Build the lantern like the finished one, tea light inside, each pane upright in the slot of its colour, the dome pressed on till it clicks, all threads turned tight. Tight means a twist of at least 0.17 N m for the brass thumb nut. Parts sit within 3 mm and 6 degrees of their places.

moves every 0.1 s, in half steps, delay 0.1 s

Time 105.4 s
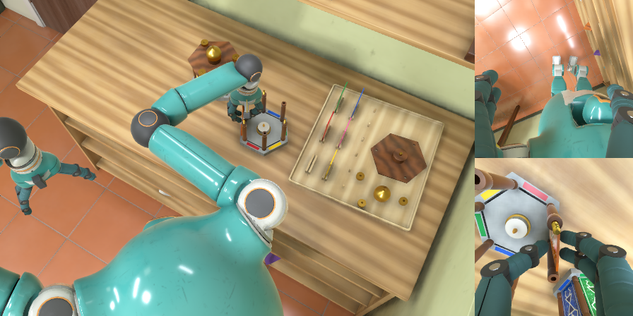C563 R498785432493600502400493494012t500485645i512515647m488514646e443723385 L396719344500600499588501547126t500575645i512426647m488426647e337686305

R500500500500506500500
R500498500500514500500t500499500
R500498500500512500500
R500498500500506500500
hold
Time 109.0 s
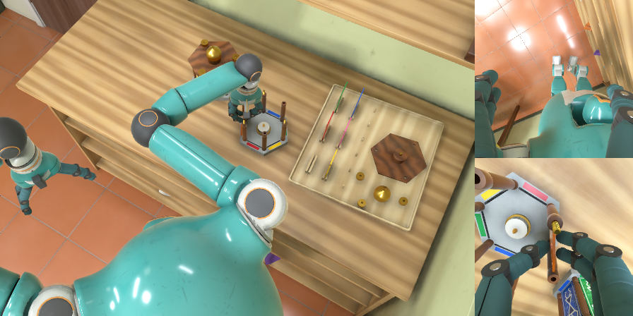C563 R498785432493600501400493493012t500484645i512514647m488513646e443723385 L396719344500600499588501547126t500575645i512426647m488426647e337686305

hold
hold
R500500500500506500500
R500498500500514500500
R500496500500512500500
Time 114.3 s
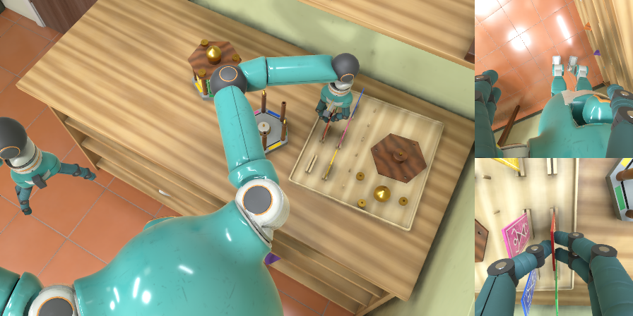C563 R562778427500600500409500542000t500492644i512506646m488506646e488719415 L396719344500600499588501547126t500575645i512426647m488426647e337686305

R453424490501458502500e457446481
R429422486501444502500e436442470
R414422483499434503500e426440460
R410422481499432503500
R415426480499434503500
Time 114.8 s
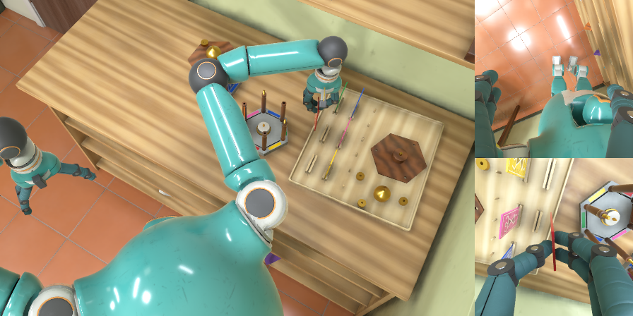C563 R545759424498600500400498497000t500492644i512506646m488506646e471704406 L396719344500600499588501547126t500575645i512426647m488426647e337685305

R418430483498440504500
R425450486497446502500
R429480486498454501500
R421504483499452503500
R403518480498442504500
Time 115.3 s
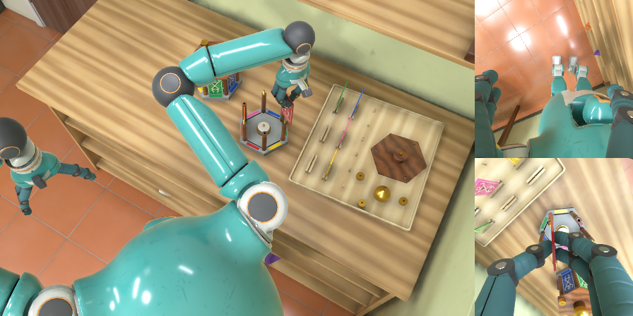C563 R522747418497600498418496443000t500492644i512506646m488506646e454698391 L396719344500600499588501547126t500575645i512426647m488426647e337685305

R400524479497442502500e430510427
R415524480497450502500e440512433
R441534486499462503500
R468558493499476503500
R487584498498488501500
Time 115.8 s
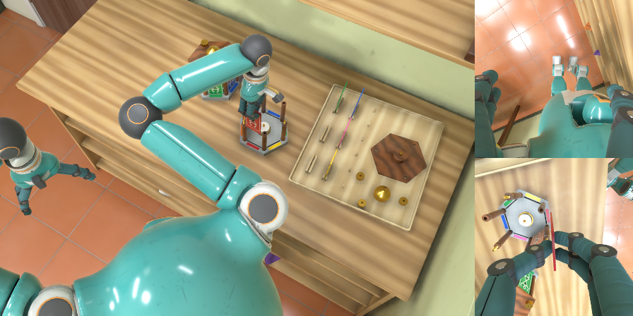C563 R503755414497600496446495416000t500492644i512506646m488506646e441704377 L396719344500600499588501547126t500575645i512426647m488426647e337686305

R497608499
R500604500
R502578499e497542506
R501546497
R500518500
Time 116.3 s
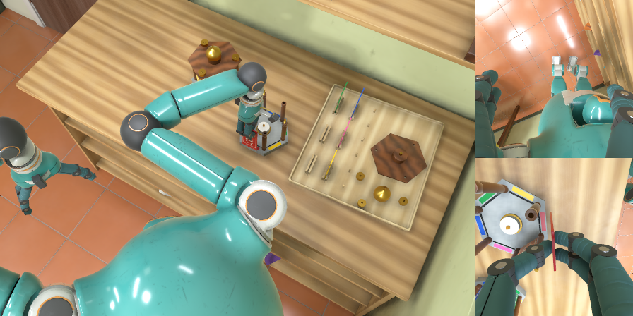C563 R502779414497600494449494414000t500492644i512506646m488506646e439717379 L396719344500600499588501547126t500575645i512426647m488426647e337686305

R500504500
hold
R500500500
R502500503
R504500507
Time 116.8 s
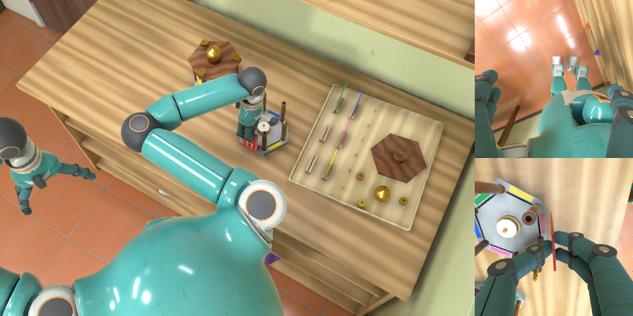C563 R502780414497600495449494414000t500492644i512506646m488506646e439718379 L396719344500600499588501547126t500575645i512426647m488426647e337686305

R505502509502500499500
R505502509t500520489i500483491
R506500510
R506500510502500499500
R508502509
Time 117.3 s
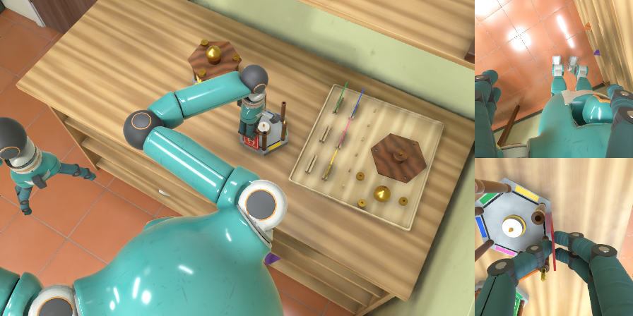C563 R504780416498600496449495414000t500492644i512506646m488506646e440718381 L396719344500600499588501547126t500575645i512426647m488426647e337686305

R508502509
R505500509
R505500509
R504502507
R502506503
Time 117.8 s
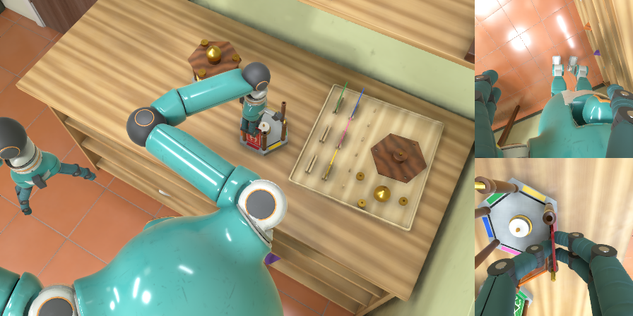C563 R505781419498600496449495414000t500492644i512506646m488506646e442718383 L396719344500600499588501547126t500575645i512426647m488426647e337686305

R501508502
R500510500
R500510500
R499510498500498500500
R500510500500494500500
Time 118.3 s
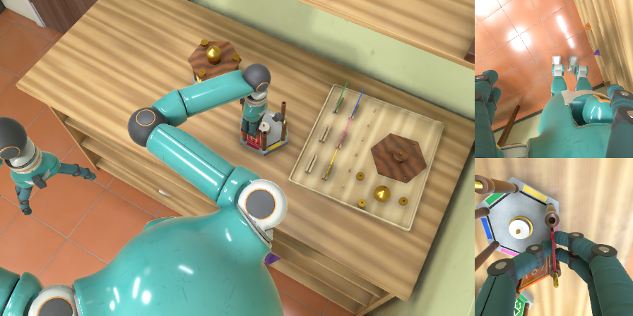C563 R505783419498600496450495414000t500492644i512506646m488506646e442720383 L396719344500600499588501547126t500575645i512426647m488426647e337686305

R500510500500492500500
R500508500500492500500
R500506500500492500500
R500506500500494500500
hold
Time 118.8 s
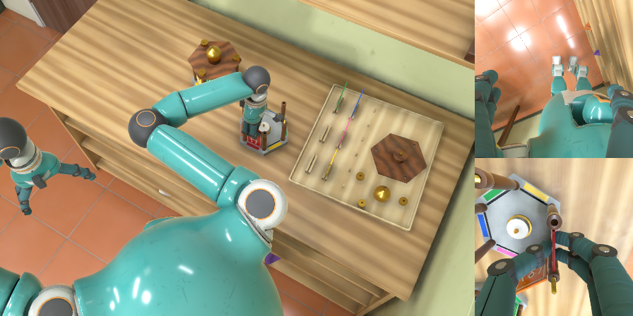C563 R505785419498600496455496411000t500492644i512507646m488506645e442721384 L396719344500600499588501547126t500575645i512426647m488426647e337686305

hold
R500500500
hold
hold
hold
R500500500
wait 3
Rt500514493i500487494m500489495
Rt500504499i500496499m500497499
Rt500499500i500501500m500501500
Rt500498500i500502500m500502500
Rt500497499i500503499m500503499
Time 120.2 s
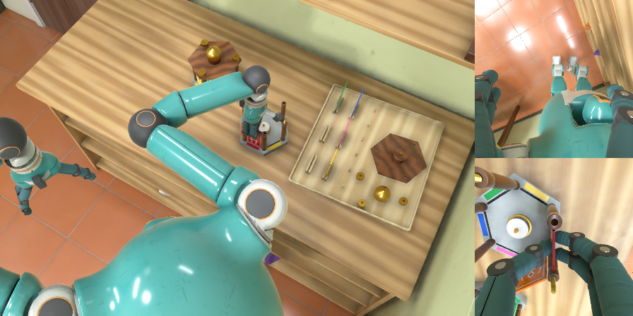C563 R505785419498600496456495410001t500490645i512509647m488508646e442721383 L396719344500600499588501547126t500575645i512426647m488426647e337686305

Rt500496500i500505500m500505500
Rt500494500i500506500m500506500
Rt500496501m500505501
hold
Rm500502500
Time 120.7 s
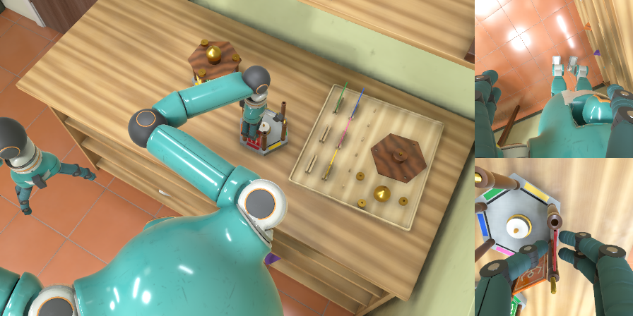C563 R505785419498600496456495410013t500484645i512515646m488514646e442721383 L396719344500600499588501547126t500575645i512426647m488426647e337686305

R500500500500502500500m500502500
R500500500500510500500
R500500500500514500500
R500500500500510500500
hold
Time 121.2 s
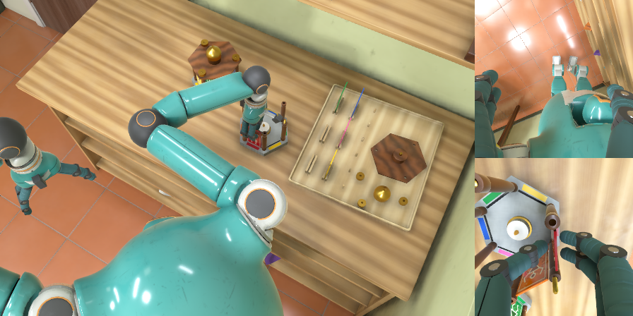C563 R505785419498600496449495414014t500484646i512515646m488515646e442721384 L396719344500600499588501547126t500575645i512426647m488426647e337686305

hold
Rt500505500i500495500m500496500
hold
Rt500505500
Rt500505500i500495500m500496500
Rt500505500i500495500m500496500
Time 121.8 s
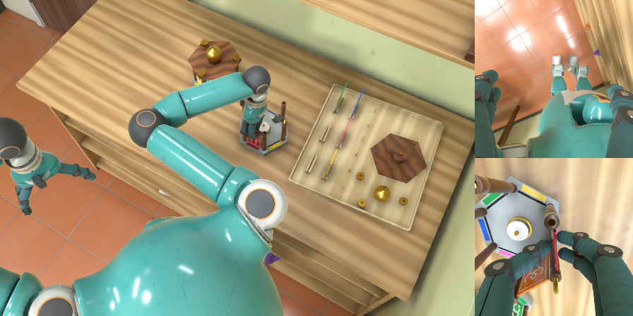C563 R505785419498600496449495414005t500489646i512511646m488512646e442721384 L396719344500600499588501547126t500575645i512426647m488426647e337686305

Rt500505500i500495500m500496500
R500502500t500500499i500500499m500496501
R500502500500496500500t500502499i500498499m500499500
R500504500500492500500t500513494i500490496m500492496
R500506500500490500500t500522488i500483492m500485492
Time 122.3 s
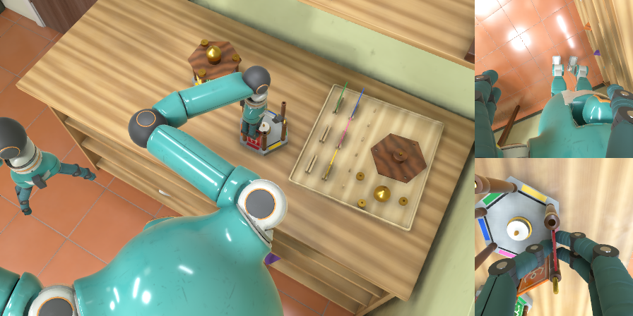C563 R505785419498600496452495413000t500492645i512508647m488508647e442721384 L396719344500600499588501547126t500575645i512426647m488426647e337686305

R500506500500490500500t500527484i500478489m500481489
Rt500525484
hold
Rt500524485m500482491
hold
R500500500
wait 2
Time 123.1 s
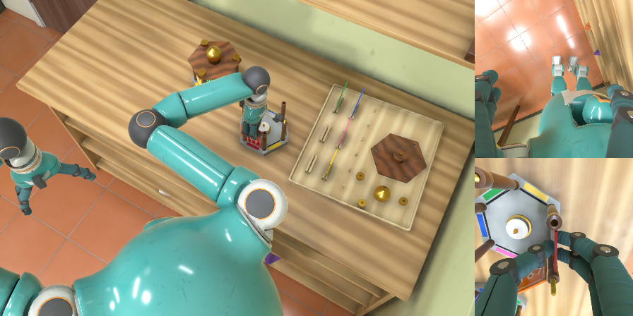C563 R505785419498600496455495411000t500494645i512509647m488507646e442722383 L396719344500600499588501547126t500575645i512426647m488426647e337686305

hold
Rt500520489i500482491m500485493
Rt500508496i500493497m500494497
Rt500499500i500501500m500501500
Rt500498500i500502500m500502500
Rt500497500i500503500m500503500
Rt500496500i500504500m500504500
Rt500493500i500505500m500506500
Ri500503500m500504500
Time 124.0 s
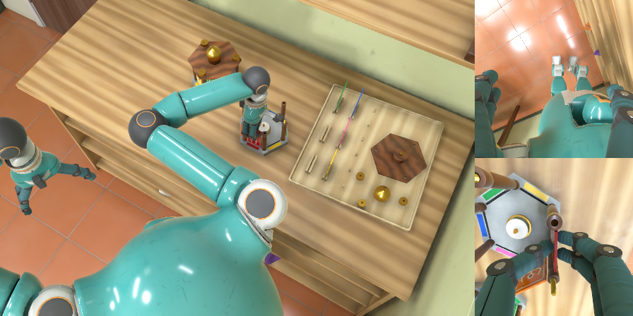C563 R505785419498600496456495411007t500488645i512513647m488512646e442722383 L396719344500600499588501547126t500575645i512426647m488426647e337686305

hold
hold
hold
R500498500500508500500
R500498500500514500500
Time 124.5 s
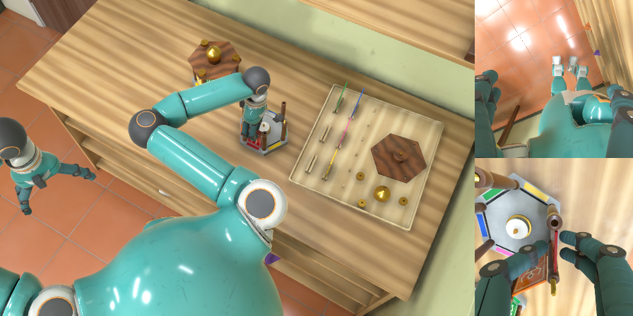C563 R505785419498600496452495412013t500484645i512515647m488514646e442721383 L396719344500600499588501547126t500575645i512426647m488426647e337686305

R500498500500512500500m500501501
hold
hold
R500478500
R500456500
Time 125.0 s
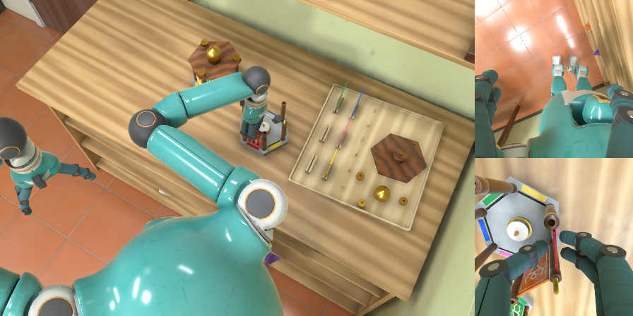C563 R505783419498600496449495414014t500484645i512515647m488516647e442720383 L396719344500600499588501547126t500575645i512426647m488426647e337686305

R504448502500510500500
R513452506499524498500
R535464517499540498500
R558474529502556499500
R578482538502568499500
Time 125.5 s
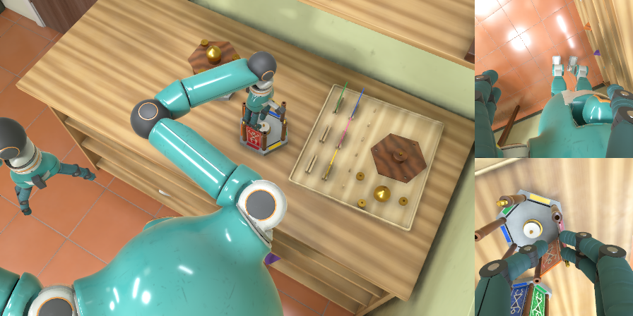C563 R512772422498600497426496433014t500484645i512515647m488516647e447714390 L396719344500600499588501547126t500575645i512426647m488426647e337686305

R581486541502572499500e567490563
R579490540502570499500
R577494536502568496500
R577508536501570497500
R580522539501574497500
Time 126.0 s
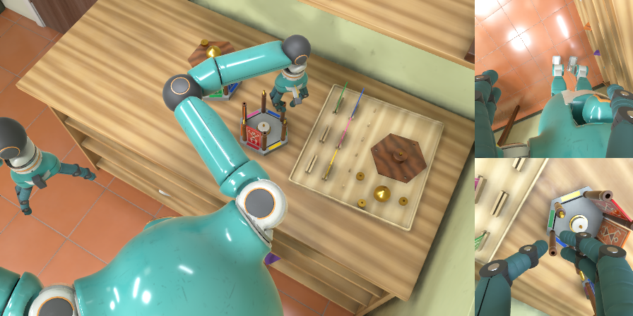C563 R534770433498600499400498492014t500484645i512515647m488516647e466715405 L396719344500600499588501547126t500575645i512426647m488426647e337686305

R581528541501574497500
R581528541501570497500
R587526542501550497500
R593520545502526499500
R598512549502510499500
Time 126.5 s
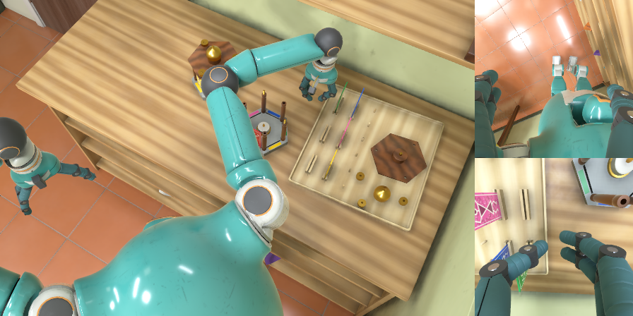C563 R560777446499600499410500543014t500484645i512515647m488516647e489721415 L396719344500600499588501547126t500575645i512426647m488426647e337686305

R600504548
R580500539
R556500528
R527500514
R509500504
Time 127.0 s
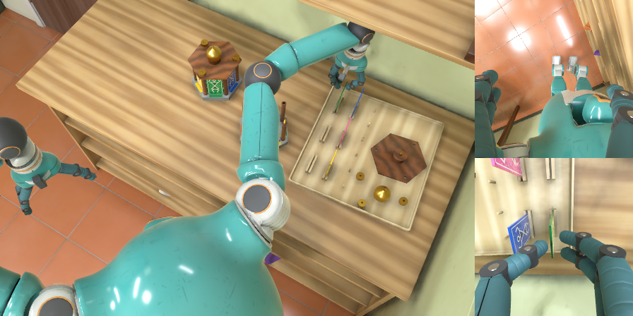C563 R576778454500600500410500544014t500484645i512515647m488516647e511722417 L396719344500600499588501547126t500575645i512426647m488426647e337686305

hold
hold
R500528500
R500552500
R500542500
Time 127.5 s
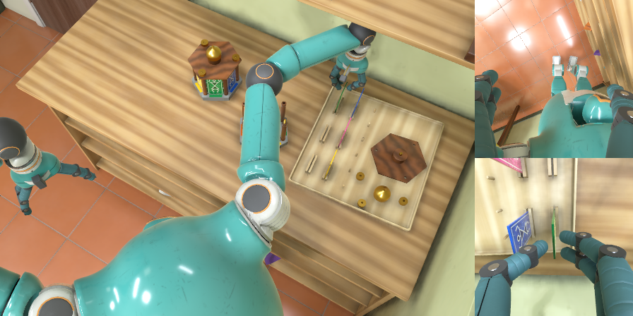C563 R576784454500600500410500544014t500484645i512515647m488516647e511725418 L396719344500600499588501547126t500575645i512426647m488426647e337686305

hold
R500502500
R500500500
Rt500503501i500495500m500495500
Rt500504501m500494500
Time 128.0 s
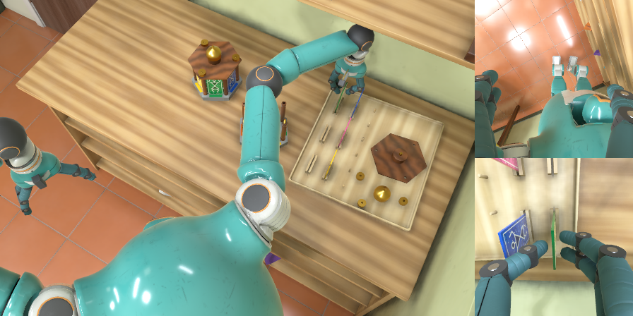C563 R576785454500600500410500544013t500485645i512514647m488515647e511726418 L396719344500600499588501547126t500575645i512426647m488426647e337686305

Rt500504501i500494500m500494500
Rt500506500i500494500m500494500
Rt500506500i500494500m500494500
Rt500504499i500498499m500497499
Rt500509495i500493496m500493496
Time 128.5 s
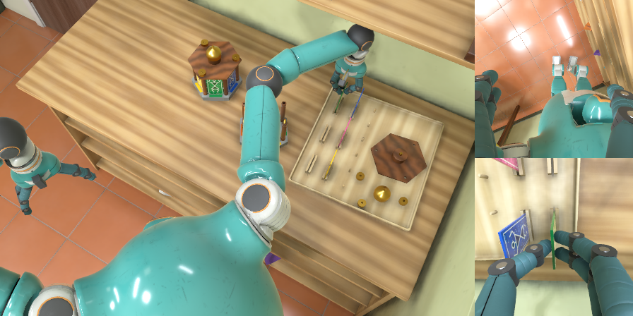C563 R576785454500600500410500544000t500490646i512508647m488508647e511726418 L396719344500600499588501547126t500575645i512426647m488426647e337686305

Rt500517490i500487493m500487493
R500498500t500523487i500482491m500482491
R500482500t500521488
R500466500
R494464497t500521488
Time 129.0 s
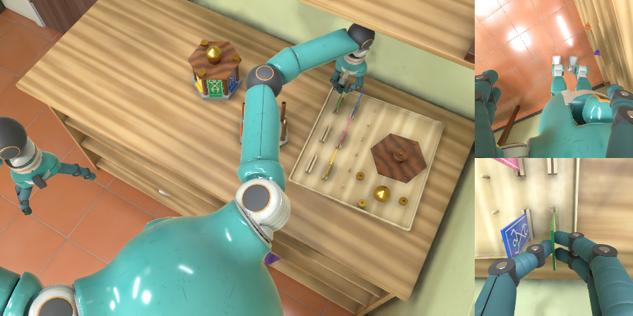C563 R576781454500600500410500544000t500492645i512507646m488506646e511724418 L396719344500600499588501547126t500575645i512426647m488426647e337686305

R483470491
R458482480
R434494466
R413500453
R400498447500498500500
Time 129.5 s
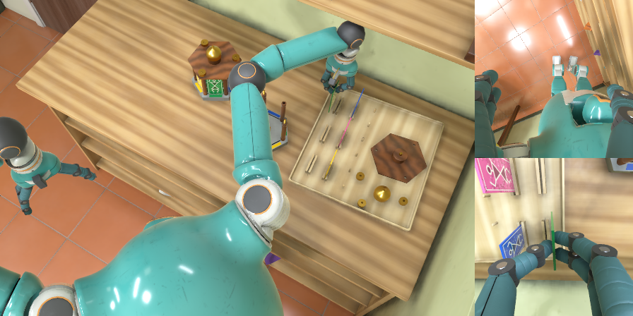C563 R560777446500600501410500543000t500492645i512507646m488506646e494722416 L396719344500600499588501547126t500575645i512426647m488426647e337686306

R397490446499484503500
R403482448500468504500
R412482452500454507500e419470464
R424486461500450507500
R447500473499458505500
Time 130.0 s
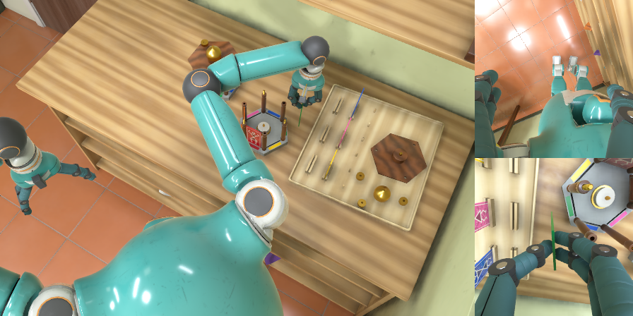C563 R538774434496600501401496514000t500492645i512507646m488506646e470716407 L396719344500600499588501547126t500575645i512426647m488426647e337685305

R470520485499472505500
R487530494499486503500
R499532498
R502520499
R500508500
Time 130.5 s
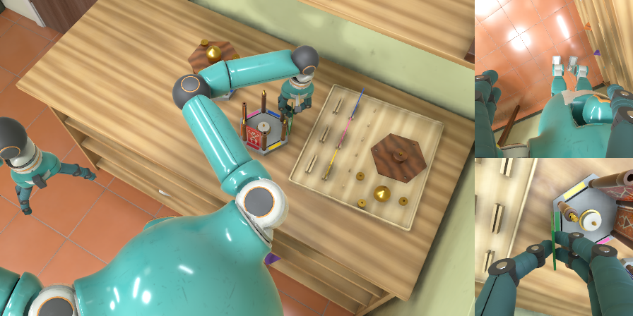C563 R534780431494600500400494501000t500492645i512507646m488506646e467719406 L396719344500600499588501547126t500575645i512426647m488426647e337686305

hold
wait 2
R496500500
R491500501499500498500
R488500500498500497500
R488502500
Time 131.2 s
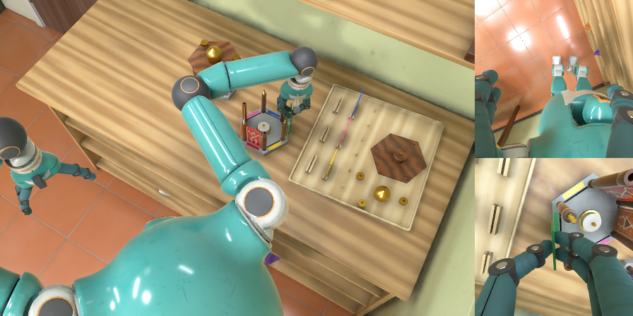C563 R532780431495600499400495501000t500492645i512507646m488506646e465720405 L396719344500600499588501547126t500575645i512426647m488426647e337686305

R489502502501500497500
R489502502
R490500499
R490500499
R488502500
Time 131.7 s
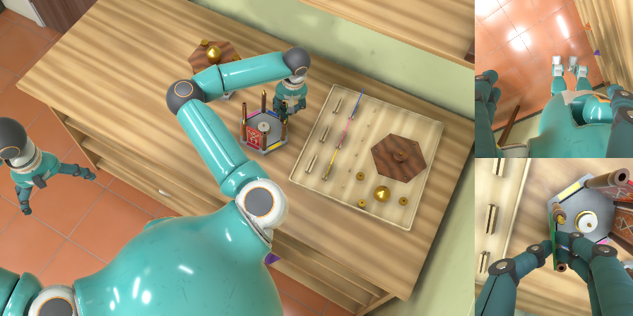C563 R530780431497600500400497501000t500492645i512507646m488506646e462720403 L396719344500600499588501547126t500575645i512426647m488426647e337686305

R488502500
R494504501
R498506501
R500510500
R500510500
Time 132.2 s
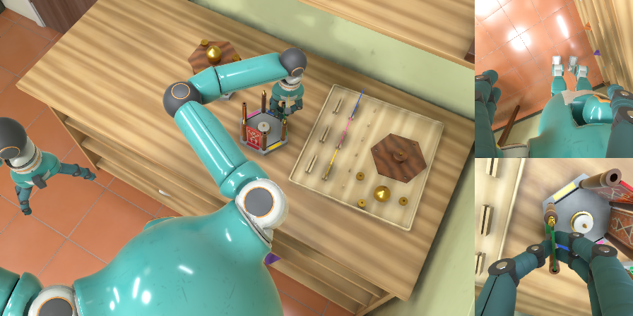C563 R528782432497600500400497501000t500492645i512507646m488506646e461721402 L396719344500600499588501547126t500575645i512426647m488426647e337686305

R500510500500498500500
R500510500500496500500
R500510500500492500500
R500508500500490500500
R500508500500492500500
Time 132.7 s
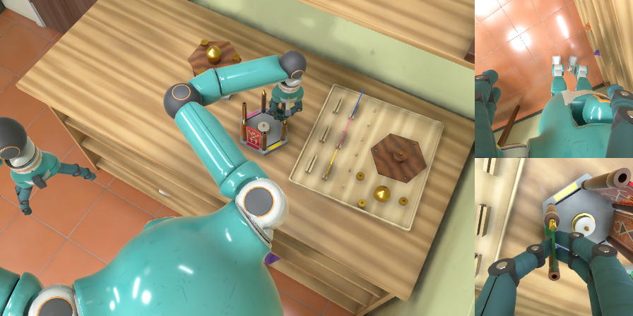C563 R528784432497600499400497496000t500492645i512507646m488506646e461723403 L396719344500600499588501547126t500575645i512426647m488426647e337686305

R500506500500494500500
hold
R502504499
hold
hold
R500500500
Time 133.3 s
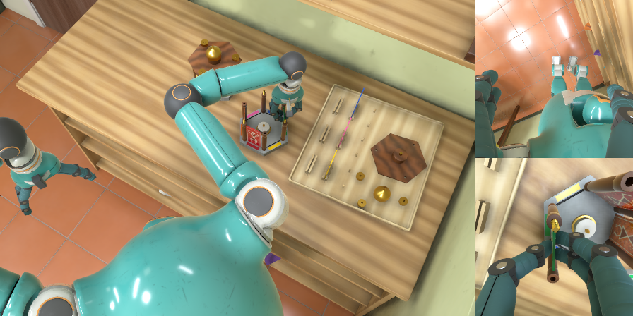C563 R528785432496600499400496494000t500492645i512507646m488506646e461723403 L396719344500600499588501547126t500575645i512426647m488426647e337686305

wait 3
Rt500518490i500484492m500487493
Rt500508496i500493497m500494497
Rt500499500i500501500m500501500
Rt500498500i500502500m500502500
Rt500497500i500503500m500503500
Rt500497500i500504500m500504500
Rt500494500i500506500m500506500
hold
Rt500497500i500503500m500504500
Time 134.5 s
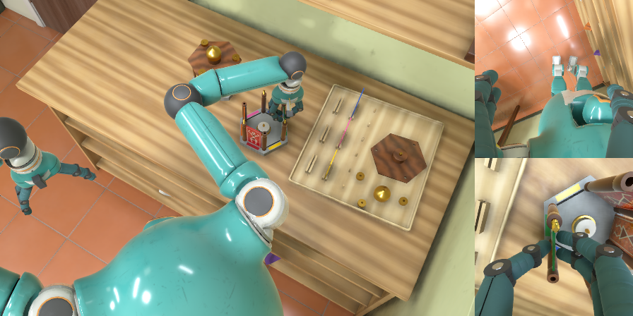C563 R528785432497600499400496493009t500486645i512513647m488512646e461723403 L396719344500600499588501547126t500575645i512426647m488426647e337686305

hold
hold
R500500500500506500500
R500500500500514500500
R500500500500512500500
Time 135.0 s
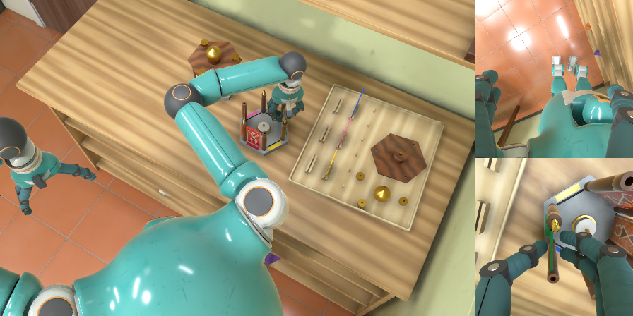C563 R528785432497600500400497498013t500484645i512515647m488515646e461723403 L396719344500600499588501547126t500575645i512426647m488426647e337686305

R500500500500506500500
hold
hold
R500474500
R502446499
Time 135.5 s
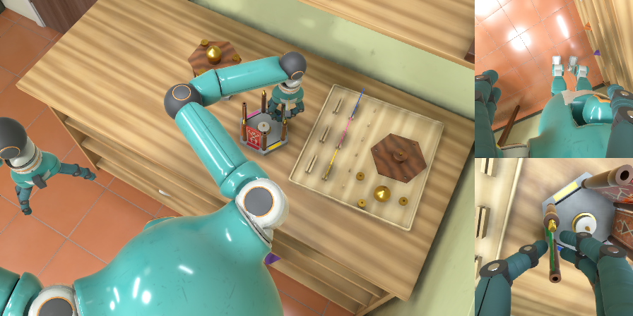C563 R528784432497600499400497501013t500484645i512515647m488515646e461722403 L396719344500600499588501547126t500575645i512426647m488426647e337686305

R504430495500504500500
R511430487499508498500
R525448472499512498500
R540472454499516498500
R560496433499522498500
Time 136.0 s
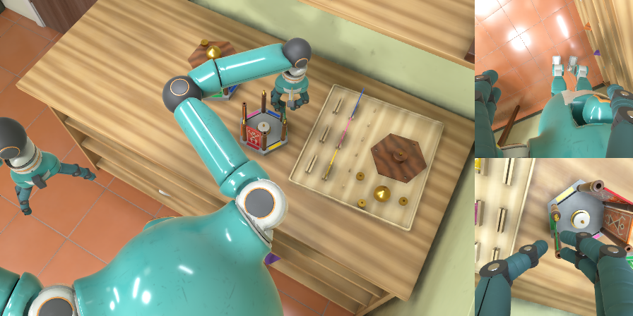C563 R532769427498600500400498508013t500484645i512515647m488515646e463714403 L396719344500600499588501547126t500575645i512426647m488426647e337686305

R575514417499526498500
R582522411501528497500e563500533
R583522408501530497500
R577520414499528498500
R569518423498524497500
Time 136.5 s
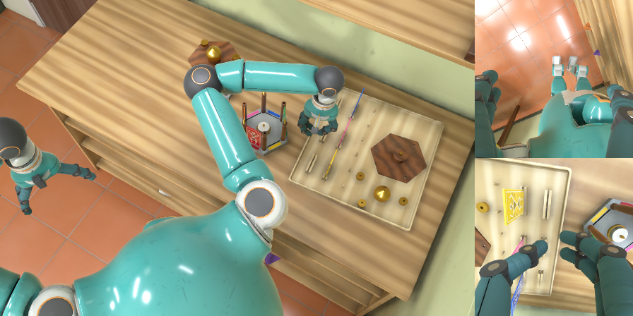C563 R552772404499600501406498533013t500484645i512515647m488515646e481714412 L396719344500600499588501547126t500575645i512426647m488426647e337686305

R548518447498516497500
R525516472499510498500
R507508489
R501502497
hold
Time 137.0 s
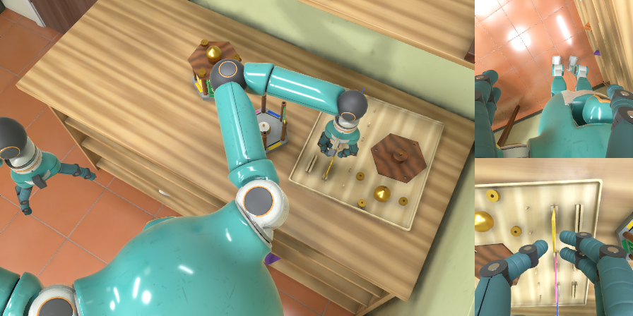C563 R561776394500600500410500543013t500484645i512515647m488515646e489716415 L396719344500600499588501547126t500575645i512426647m488426647e337686305

hold
R500508500
R500520500
R500532500
R500538500
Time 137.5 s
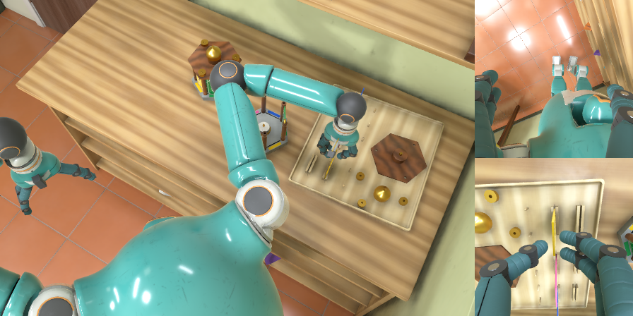C563 R561780395500600500410500543013t500484645i512515647m488515646e489718415 L396719344500600499588501547126t500575645i512426647m488426647e337686305

R500532500
R500522500
R500512500
hold
hold
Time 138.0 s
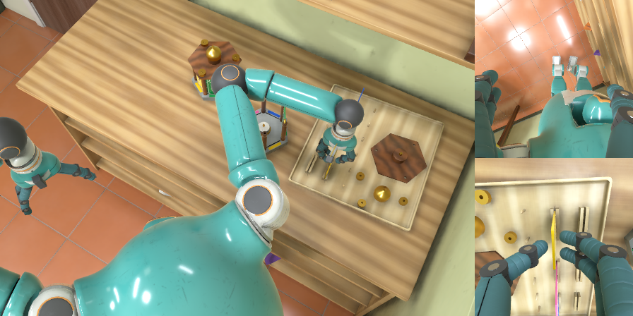C563 R561785395500600500410500543013t500484645i512515647m488515646e489721415 L396719344500600499588501547126t500575645i512426647m488426647e337686305

hold
Rt500504500i500495500m500496500
hold
Rt500504500i500495500m500496500
Rt500504500i500495500m500496500
Rt500504500i500495500m500496500
Rt500504500i500495500m500496500
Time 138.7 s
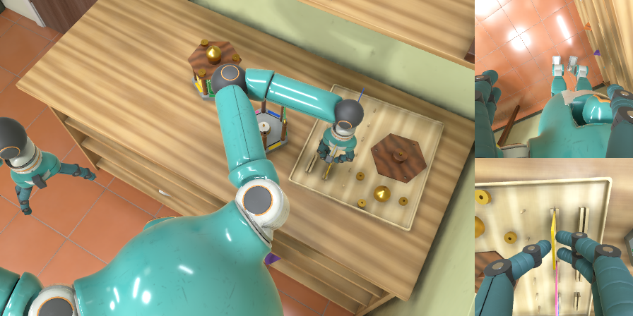C563 R561785395500600500410500543002t500490645i512508647m488509646e489721415 L396719344500600499588501547126t500575645i512426647m488426647e337686305

Rt500500501i500499500m500496500
Rt500504498i500496498m500498499
Rt500513494i500490495m500492496
Rt500521488i500484492m500486493
R500488500t500522487i500482491m500484492
R500466500i500482491
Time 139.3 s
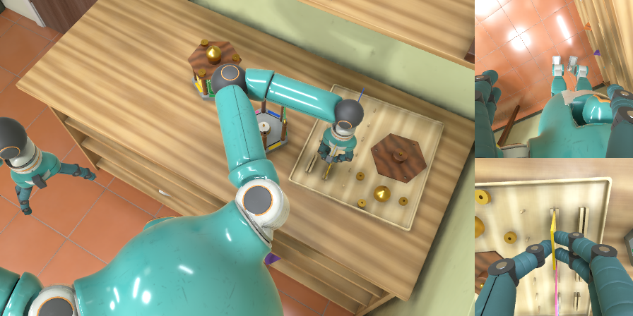C563 R561783395500600500410500543000t500492645i512507646m488507646e489721415 L396719344500600499588501547126t500575645i512426647m488426647e337686305

R493452504500504500500t500521488
R482448508501510502500
R457458522501520502500m500484492
R427476538501532502500
R404488549502540503500
